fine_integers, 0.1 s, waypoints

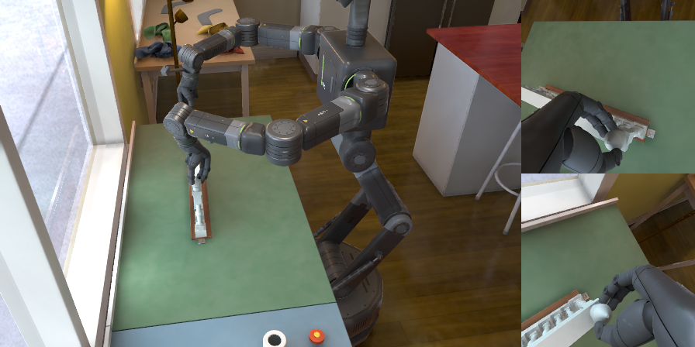R 537 -220 1032, -16 34 -93, 40 -83 -38, 22, tips 15 29 124, 24 66 125, 7 65 125, -10 43 57, -22 41 52. L 533 221 1031, 23 29 -93, 58 72 37, 22, tips 15 -28 124, 23 -66 125, 6 -65 125, -10 -42 57, -22 -42 52. Base. Camera 513 1375 1893, -12 -80 -59, -99 15 0
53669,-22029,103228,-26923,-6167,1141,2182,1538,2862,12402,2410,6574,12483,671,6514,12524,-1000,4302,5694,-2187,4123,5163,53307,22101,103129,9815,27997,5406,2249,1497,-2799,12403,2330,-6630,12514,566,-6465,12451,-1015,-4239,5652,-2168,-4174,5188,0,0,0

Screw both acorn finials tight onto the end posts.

53454,-22029,103119,-27570,1188,-174,804,1711,3627,12221,2366,6327,12424,656,6208,12428,-1007,4318,5672,-2122,4098,5205,53284,22216,102985,16404,23783,4567,780,1481,-3468,12243,2291,-6250,12416,587,-6473,12428,-1027,-4264,5620,-2105,-4076,5262,13,75,3
